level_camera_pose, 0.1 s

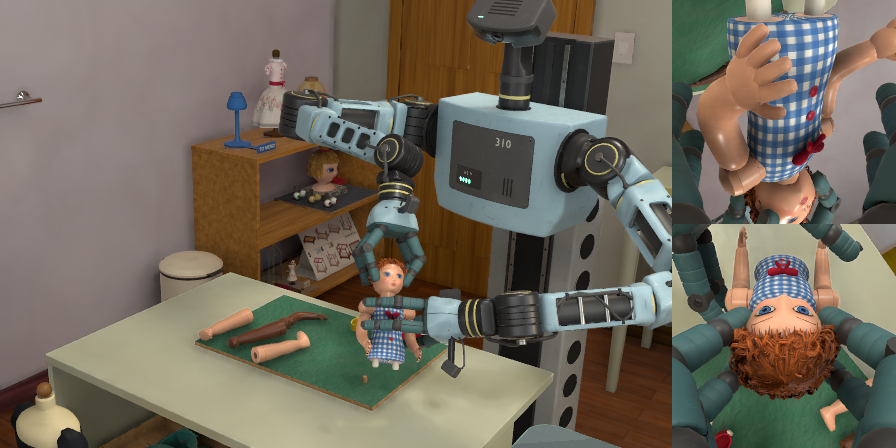R 97 549 1321, -9 82 -57, -94 -26 -22, 38, tips 19 -26 129, 19 28 130, -19 30 131, -19 -28 130. L 100 606 1265, -85 29 43, -52 -57 -64, 112, tips 19 66 131, 19 -66 131, -19 -66 131, -19 66 131. Base. Camera 733, 1 32 95, 100 -2 0
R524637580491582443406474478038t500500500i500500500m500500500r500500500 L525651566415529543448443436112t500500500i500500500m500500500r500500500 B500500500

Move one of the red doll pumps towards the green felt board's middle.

R524637580490581443411467469024t499525491i501458480m500457479r500542479 L525651567418531547444445438112t500500499
